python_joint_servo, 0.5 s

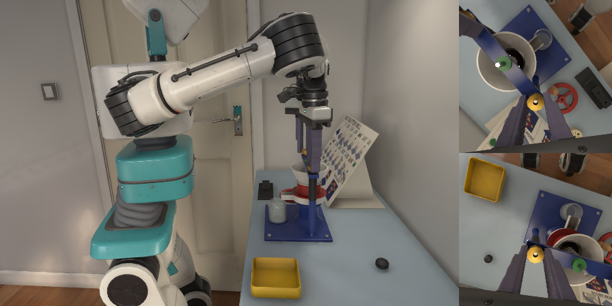R joints 109 20 -106 91 -72 81 70, 467 -65 223, 0 0 -100, 5 100 0, 29. L joints 105 24 -102 85 104 -85 -74, 502 101 222, 0 0 -100, -73 69 0, 29. Torso joints 367. Base. Camera 186 -839 495, 6 96 -27, 99 -8 -6
right.servo_j([1.904, 0.354, -1.854, 1.591, -1.259, 1.408, 1.220])
right.gripper.move(0.029)
left.servo_j([1.824, 0.416, -1.781, 1.485, 1.813, -1.488, -1.293])
left.gripper.move(0.029)
torso.move(0.367)
base.move(0.000, 0.000, 0.000)

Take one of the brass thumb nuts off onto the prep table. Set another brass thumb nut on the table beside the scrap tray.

right.servo_j([1.834, 0.371, -1.760, 1.594, -1.329, 1.479, 0.175])
right.gripper.move(0.000)
left.servo_j([1.885, 0.403, -1.867, 1.492, 1.872, -1.432, -0.236])
left.gripper.move(0.000)
